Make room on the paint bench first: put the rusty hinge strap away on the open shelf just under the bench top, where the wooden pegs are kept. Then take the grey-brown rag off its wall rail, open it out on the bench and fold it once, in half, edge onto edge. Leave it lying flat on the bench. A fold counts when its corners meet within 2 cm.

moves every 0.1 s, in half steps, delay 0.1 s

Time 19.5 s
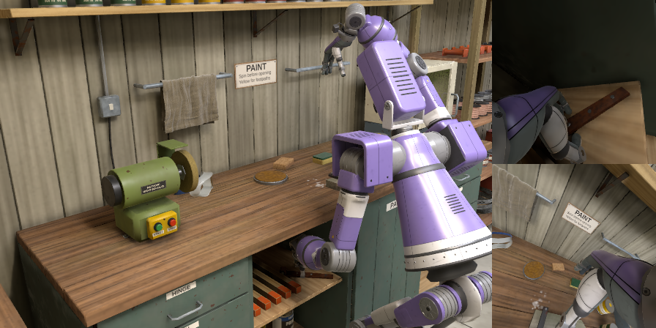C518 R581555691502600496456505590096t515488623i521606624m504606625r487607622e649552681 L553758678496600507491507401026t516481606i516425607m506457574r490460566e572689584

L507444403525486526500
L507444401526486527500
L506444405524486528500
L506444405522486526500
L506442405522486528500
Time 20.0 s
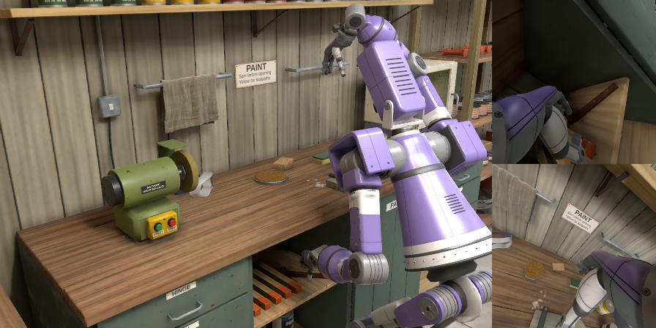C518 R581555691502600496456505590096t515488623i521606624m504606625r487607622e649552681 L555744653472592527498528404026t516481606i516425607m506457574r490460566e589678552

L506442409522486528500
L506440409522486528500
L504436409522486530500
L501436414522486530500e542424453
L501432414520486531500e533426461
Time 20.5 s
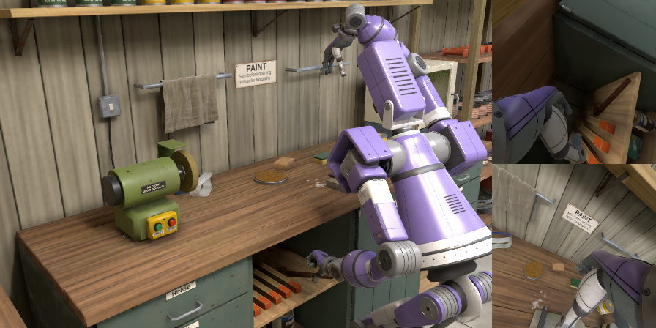C518 R581555691502600496456505590096t515488623i521606624m504606625r487607622e649552681 L555727630447576538501545411026t516481606i516425607m506457574r490460566e604659534

L502430418520488531500e528430468
L501426422520490531500e518432470
L498422427520494531500e489436467
L495416434519496533500e460436463
L493418444518498529500e457440468
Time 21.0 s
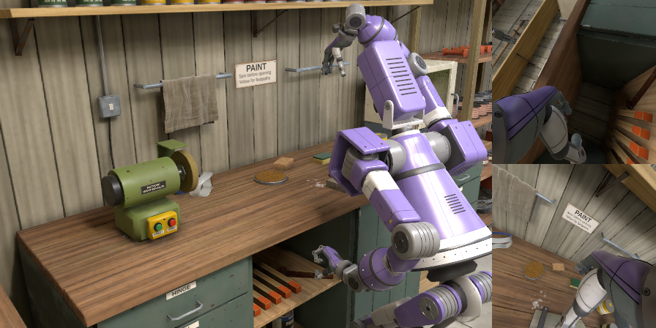C518 R581555691502600496456505590096t515488623i521606624m504606625r487607622e649552681 L555710611428554543496559419026t516481606i516425607m506457574r490460566e608641524

L495446464512500520500e474464483
L497480486
hold
hold
Li500500501
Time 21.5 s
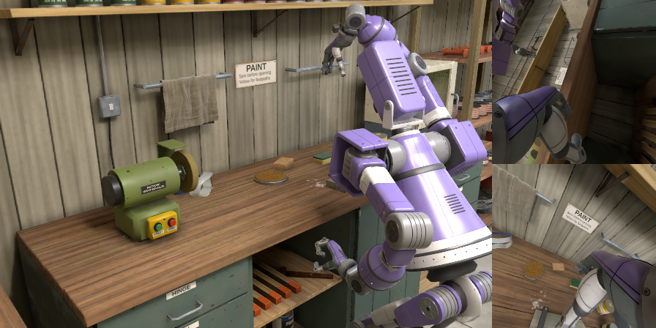C518 R581555691502600496456505590096t515488623i521606624m504606625r487607622e649552681 L554696602420536548485565425026t516481606i516425607m506457574r490460566e602633520

Lt501502504i499497506m500500504r500500501
Lt502509513i500487515m499495523r500502513
Lt502520517i502476516m498472544r499493537
Lt497525513i503474510m498448545r497456553
Lt498522505i505484503m499448528r498438543
Lm500466510r499446519
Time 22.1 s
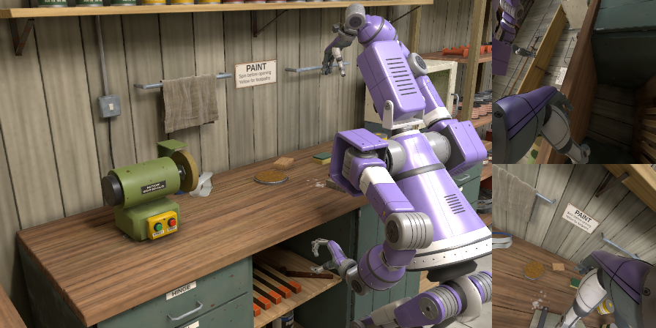C518 R581555691502600496456505590096t515488623i521606624m504606625r487607622e649552681 L554696602420536547485565425067t518500624i518401625m504434617r489453603e602633520

Lt499505499i502499500m500481500r500469501
Lr500487498
hold
L500496498500498502500t500497501i500503501m500502500r500501499
L500474492504490511500t500491501i500509501m500509500r500509499e515496503
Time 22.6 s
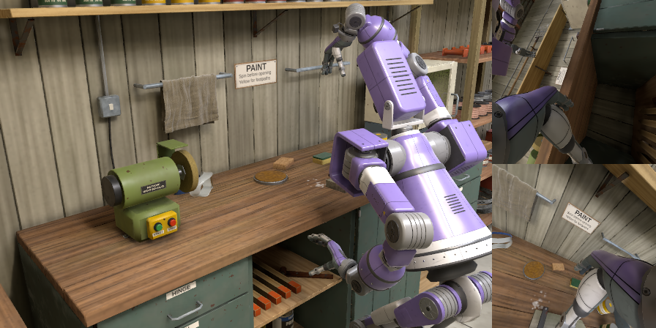C518 R581555691502600496456505590096t515488623i521606624m504606625r487607622e649552681 L554696602420536547485565425096t515512623i521395624m504395625r488395622e602633520

L498448482511482522500t500486501i500512501m500512500r500511499e514486499
L491432477512478530500t500487501i500511500m500511500r500511500e499484496
L480424480510478531500t500489500i500510500m500512500r500513500e499482496
L466418482508480529500t500489500i500511500m500512500r500513500e501478496
L454412485508482529500t500489500i500511500m500512500r500512500e503476495
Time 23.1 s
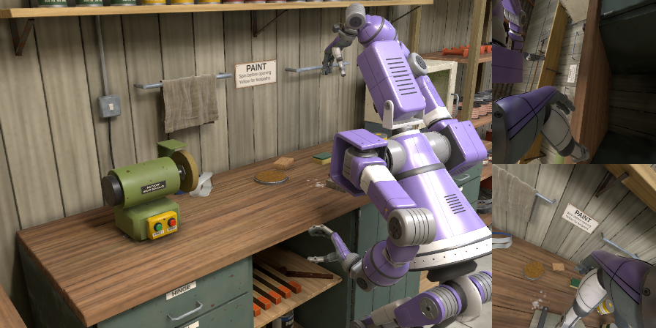C518 R581555691502600496456505590096t515488623i521606624m504606625r487607622e649552681 L551682597409517537483567428072t515496625i521410626m504408625r488409622e604629520

L441412489503486526500t500489500i500510500m500512500r500511500
L430416496498492521500t500501500i500502500m500501500r500504500
L423424501493496516500t501491499i500505499m500503499r500504500
L420428506492500512500t500500499i500503500m500503500
L414432511489504508500t500496500i500505500r500503500e470478494
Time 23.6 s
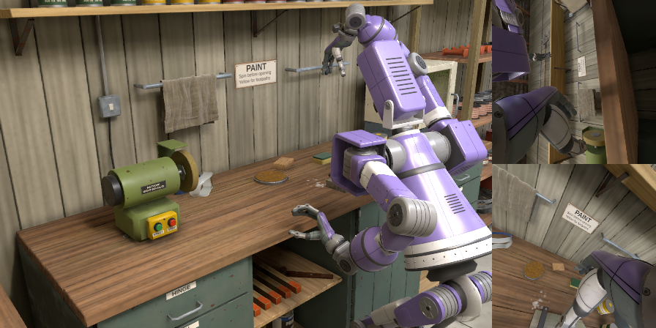C518 R581555691502600496456505590096t515488623i521606624m504606625r487607622e649552681 L535659595404497527477563426050t515486625i521421626m504420625r488423621e602621518

L411436514487506507500t500497500i500502500m500501500e483494497
L405438515482508504500t501481497i500510498m500504499e492508500
L403442517482508502500t500499500i500501500m500501500e484522499
L407446523482508500500t500495500i500503500m500503500e463526499
L405446533479506498500t499508502i500495501m500500501e436514498
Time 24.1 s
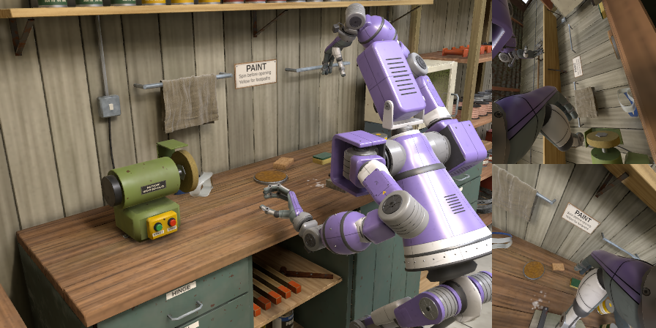C518 R581555691502600496456505590096t515488623i521606624m504606625r487607622e649552681 L511642598406496534469552420029t516472623i521431624m504426625r488425621e596620517

L411448546479504498500e418512498
L420448561480502500500t500505500m500499500
L433452574482500502500
L443454583482496502500
L456458586484494503500
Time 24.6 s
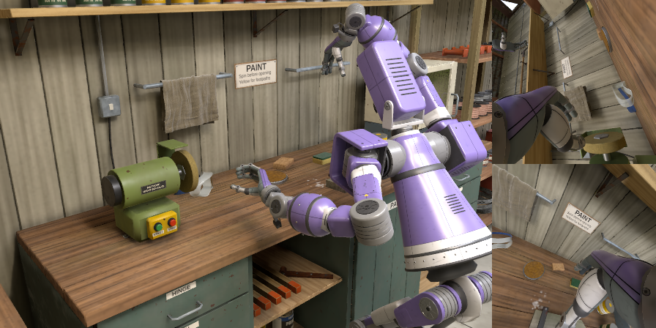C518 R581555691502600496456505590096t515488623i521606624m504606625r487607622e649552681 L490629612407503538466537414039t515480624i521426625m504426625r488425621e575626518

L466464586486494503500
L474468593486494503500e398614602
L477466600486492503500e388580614
L481464610488490502500
L485468609490490502500
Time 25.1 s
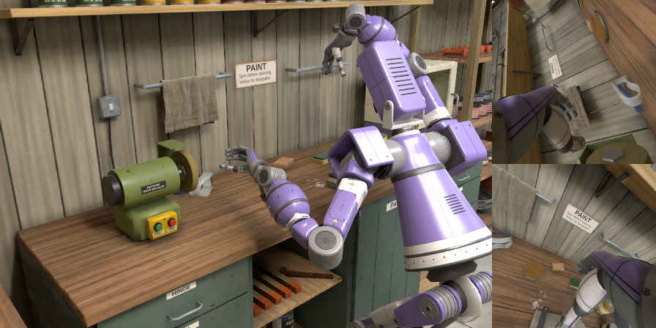C518 R581555691502600496456504590096t515488623i521606624m504606625r487607622e649552681 L481619635406505533469524408040t515481624i521426625m504426625r488425621e550654539

L492470612490490502500
L496472611488490502500
L498476602491490504500
L499480588493490504500
L501484575494492501500e446436566
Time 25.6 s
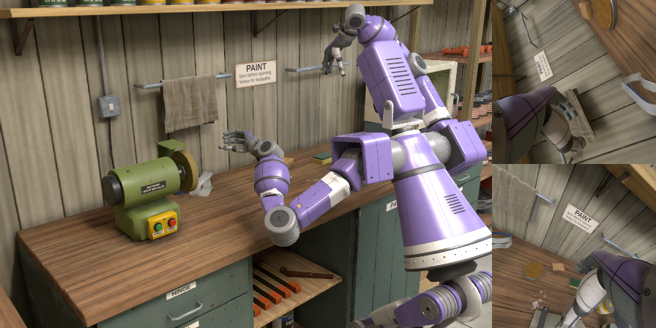C518 R581555691502600496456505590096t515488623i521606624m504606625r487607622e649552681 L479612663403505523477515404040t515481624i521426625m504426625r488425621e523646564

L500486569494492501500e462468577
L500488571494492501500e481512602
L505486576495492503500
L509486586495492503500
L509484598495490503500
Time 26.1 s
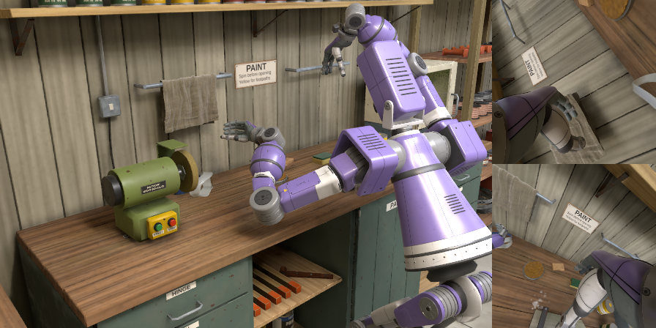C518 R581555691502600496456505590096t515488623i521606624m504606625r487607622e649552681 L479608682401504515485509402040t515481624i521426625m504426625r488425621e515642587

L514482609493490504500
L517482617493488504500
L518484609493488504500
L514486593495490503500
L513490573496494503500
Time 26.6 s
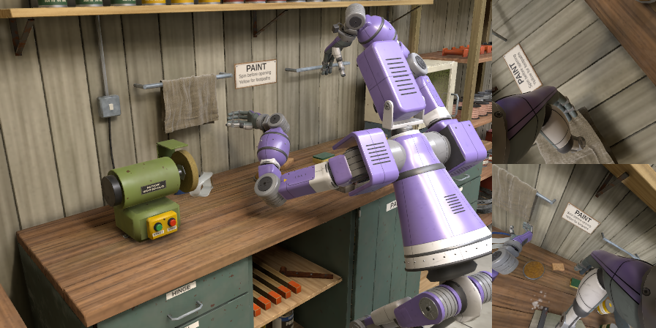C518 R581555691502600496456505590096t515488623i521606624m504606625r487607622e649552681 L482603709400502504496502400040t515481624i521426625m504426625r488425621e521642624

L509494555498496502500
L505498534498496502500
hold
L500502502
hold
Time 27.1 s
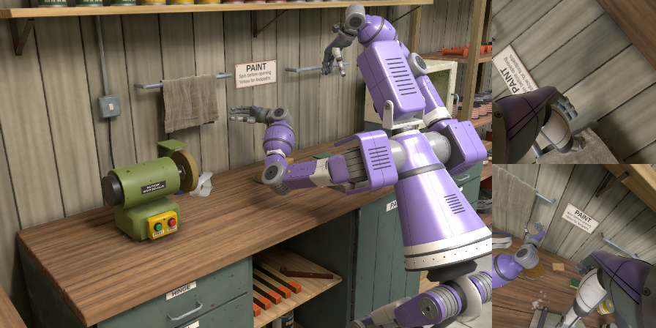C518 R581555691502600496456505590096t515488623i521606624m504606625r487607622e649552681 L485601722400499500500500400040t515481624i521426625m504426625r488425621e527639637

hold
L498500500
L494500499
L469496498
L442492497
L431492493
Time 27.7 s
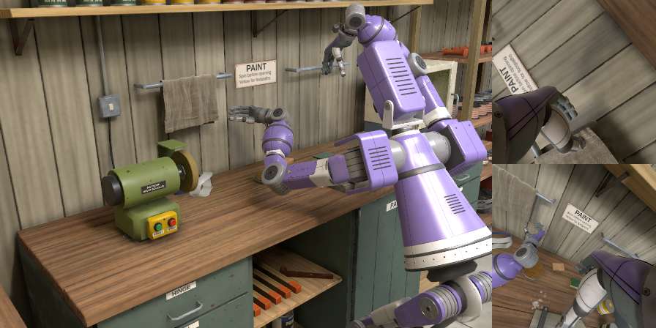C518 R581555691502600496456505590096t515488623i521606624m504606625r487607622e649552681 L482601722400500500500500400040t515481624i521426625m504426625r488425621e526638636

L438494488
L450498483
L460500482
L475500487
L491500496t500497500i500503500m500503500r500503500
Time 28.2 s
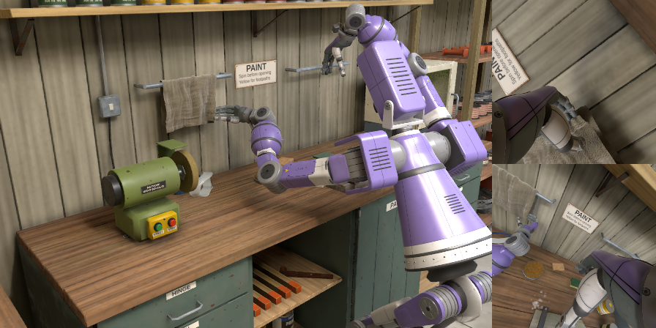C518 R581555691502600496456505590096t515488623i521606624m504606625r487607622e649552681 L467600718400500500500500400040t515481624i521426625m504426625r488425621e522636632

Lt500495500i500505500m500505500r500505500
L501500504t500495500i500505500
Lt500496500i500505500m500505500r500505500
L501500506t500496500i500505500m500505500r500505500
L501500506i500505500m500505500r500505500
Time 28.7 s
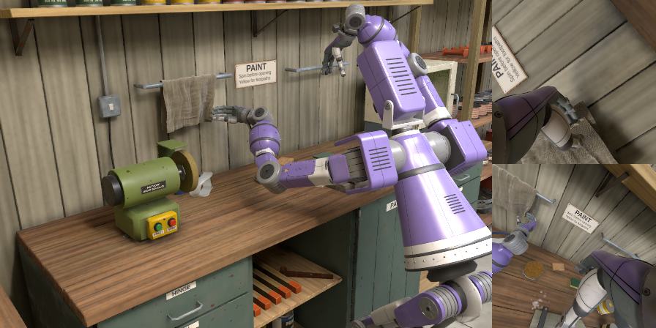C518 R581555691502600496456505590096t515488623i521606624m504606625r487607622e649552681 L466600718400500500500500400030t515476624i521431625m504431625r488431621e522635632

L501500506t500496500i500505500m500505500r500505500
L499500504t500496500i500505500m500505500r500505500
L499500504t500496500i501506500m500505500r500505500
L501500506t500496500i501506500m500505500r500505500
L501500506t500496500i500506500m500505500r500505500
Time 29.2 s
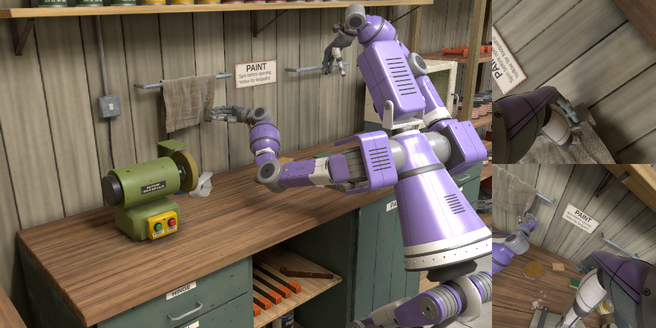C518 R581555691502600496456505590096t515488623i521606624m504606625r487607622e649552681 L466600720400500500500500400017t515470624i521439626m504439625r488438622e523635633

L501500504t499496500i500506500m500505500r500505500
L499500504t499496500i500506500m500505500r500505500
L499500504t500495500i500506500m500505500r500505500
L501498504t500495500i500506499m500505500r500505500
Lt500495500i500506499m500505500r500505500
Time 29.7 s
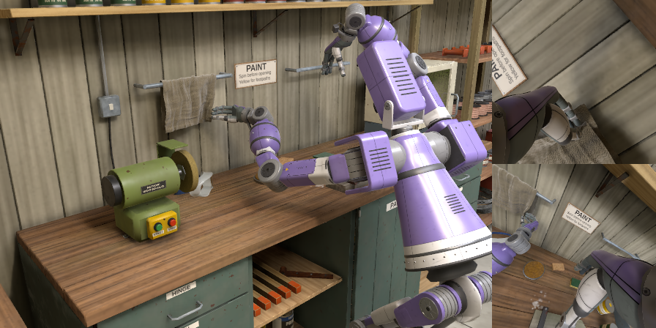C518 R581555691502600496456505590096t515488623i521606624m504606625r487607622e649552681 L466600721400500500500500400003t515465624i521447626m504446625r488446622e523635634

L500500502t500495500m500505500r500505500
Lt500495500m500504500r500504500
Lt500493500
Lt500492499
hold
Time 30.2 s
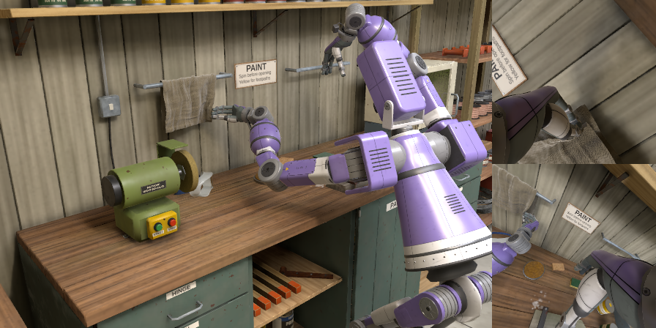C518 R581555691502600496456505590096t515488623i521606624m504606625r487607622e649552681 L466600721400500500500500400000t514461626i522452625m504452626r488452622e523634634

Lt502486495i499508497m500505498
Lt504473487i497515493m501509495
Lt506461478i496523488m501512493
Lt506460476i495523487m502512492
hold
hold
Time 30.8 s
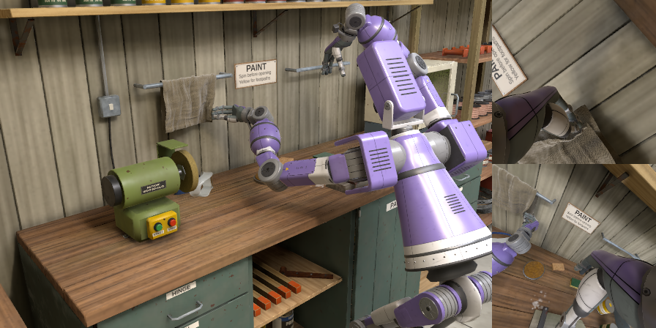C518 R581555691502600496456505590096t515488623i521606624m504606625r487607622e649552681 L466600721400500500500500400000t514454623i522452625m505453626r488453622e523634634

Lt507465479m502512493
hold
L505500503t507470482i496519490m502510494r500499500
L516500507t504486493i499506497m501501498r500495500
L523500512t502502500i499497500m500496499r500494500
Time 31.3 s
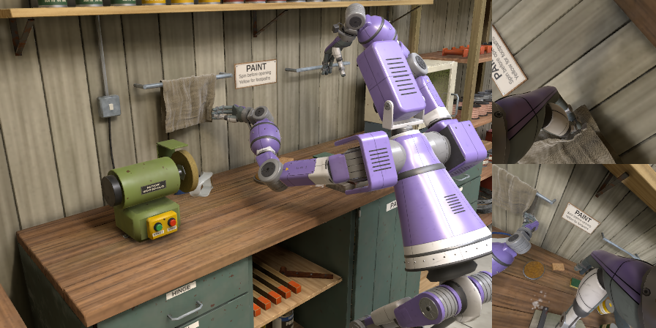C518 R581555691502600496456505590096t515488623i521606624m504606625r487607622e649552681 L467600722400500500500500400000t513452623i522453624m504452626r488453622e523634635

L525502513t501514502i499489501m499489500r500490500
L525502513t501509502i499495500m499495500r500496500
L525500513t501513502i500491500m500492500r500492500
L521500512t501505501i499497500m500498500r500497500
L513500505t500509500i499492500m500492500r500492500
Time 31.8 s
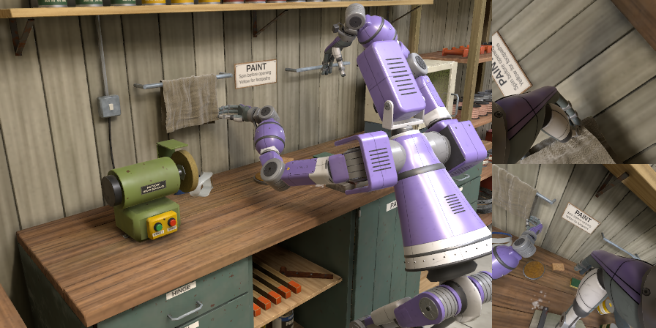C518 R581555691502600496456505590096t515488623i521606624m504606625r487607622e649552681 L472600724400500500500500400002t515461624i522445625m504444626r488444622e526635638

L506502499t500503500i499497500m500497500r500497500
Lt500508500i500492500m500492500r500492500
L502502498t500502500i500497500m500498500r500497500
L504500499t500507500i500493500m500493500r500493500
L504500499t500503500i500498500m500497500r500498500
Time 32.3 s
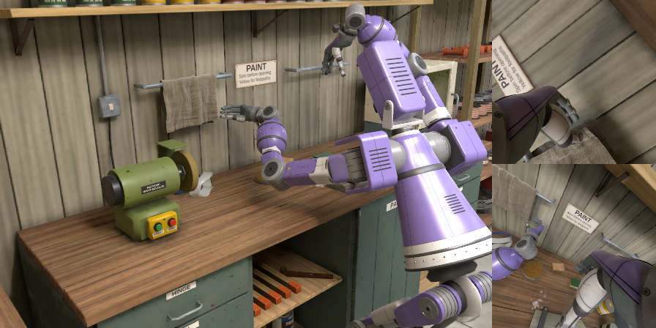C518 R581555691502600496456505590096t515488623i521606624m504606625r487607622e649552681 L475600725400500500500500400021t515471625i521435625m504435625r488434622e526636638

Lt500508500i500493500m500492500r500493500
L502500500t500509500i500492500m500492500r500492500
Lm500493500
hold
hold
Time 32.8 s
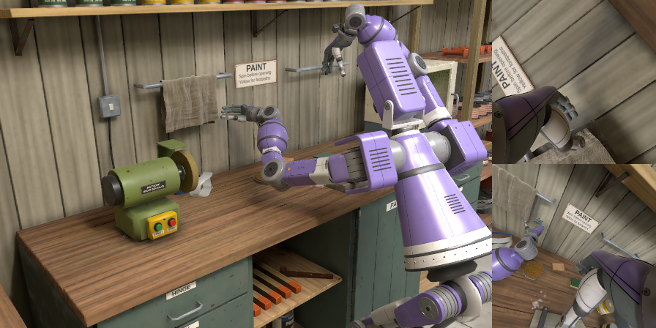C518 R581555691502600496456505590096t515488623i521606624m504606625r487607622e649552681 L476600725400500500500500400041t515481625i521426625m504425625r488425622e526636638

hold
hold
L490496492t500493500i500505500m500505500r500505500
L479494486
L472494483i500505500m500505500r500505500
L475498485t500495500i500505500m500505500r500505500
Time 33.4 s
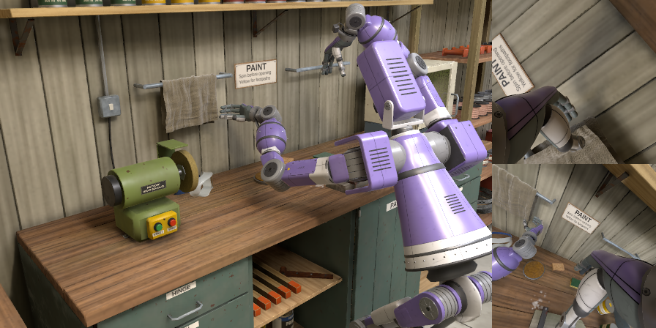C518 R581555691502600496456505590096t515488623i521606624m504606625r487607622e649552681 L473600724400500500500500400035t515478625i521428625m504428625r488427622e525635637

L475500487t500496500i500505500m500505500r500505500
L475500489t500496500i500505500m500505500r500505500
L476500491t500495500i500505500m500505500r500505500
L478500494t500495500i500505500m500505500r500505500
L482500500t500495500i500505500m500505500r500505500
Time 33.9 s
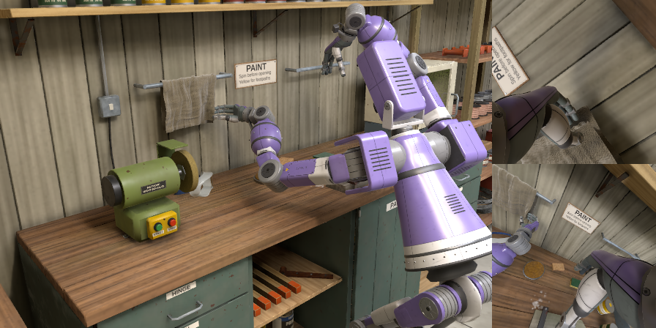C518 R581555691502600496456505590096t515488623i521606624m504606625r487607622e649552681 L467599720400500500500500400022t515472625i521435625m504435625r488434622e523635634

L488500502t500495500i500505500m500505500r500505500
L495500503t500495500i500505500m500505500r500505500
L498500502t500495500i500506500m500506500r500505500
L503500504t500495500i500506500m500506500r500505500
Lt500495500i500506500m500506500r500505500
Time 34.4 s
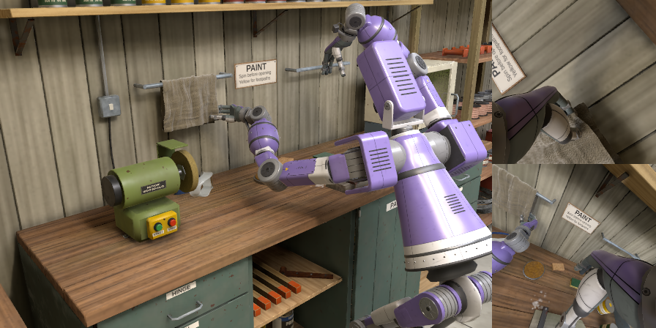C518 R581555691502600496456505590096t515488623i521606624m504606625r487607622e649552681 L464599721400500500500500400007t515464625i521442626m504442626r488442622e523634634

L503500504t500495500i500506500m500506500r500506500
Lt500494500i500506499m500506500r500506500
Lt500493499i500507498m500506499r500506500
Lt500493499
Lt502481493i499512496m501506497
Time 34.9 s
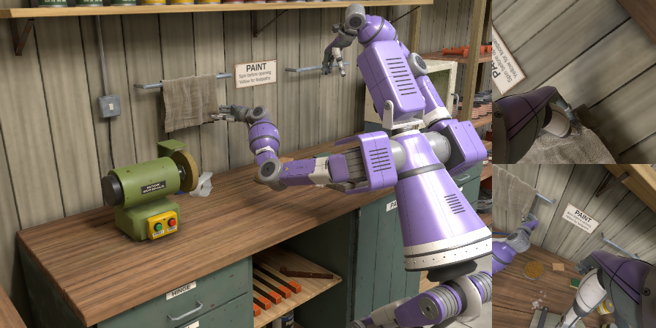C518 R581555691502600496456505590096t515488623i521606624m504606625r487607622e649552681 L465599721400500500500500400000t515461626i522447626m504450627r487450622e523634634

Lt504467484i497520491m501510494
Lt506456474i496527486m501514491
Lt506458475m501513492
hold
Lt507463477
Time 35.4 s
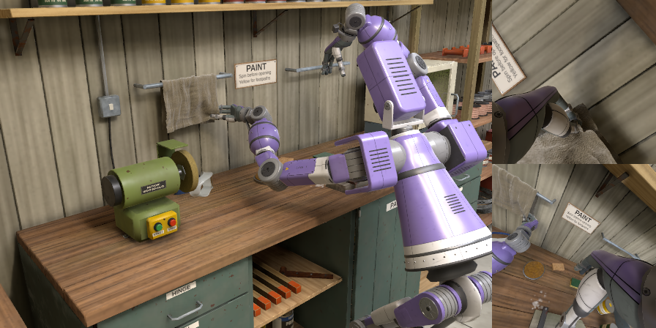C518 R581555691502600496456505590096t515488623i521606624m504606625r487607622e649552681 L465599721400500500500500400000t514455624i523448626m504450626r487452622e523634634

hold
hold
hold
hold
Lt507464478
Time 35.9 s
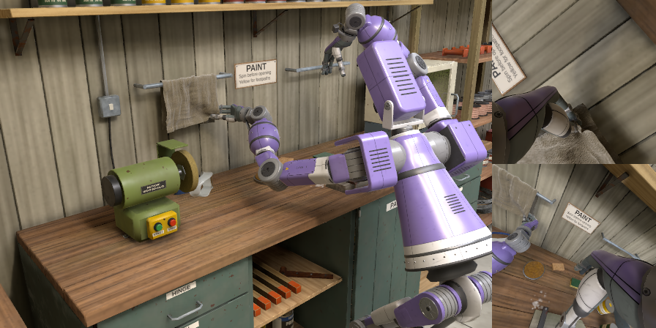C518 R581555691502600496456505590096t515488623i521606624m504606625r487607622e649552681 L465599721400500500500500400000t514454623i522448626m504450626r487452622e523634634

hold
hold
hold
hold
hold
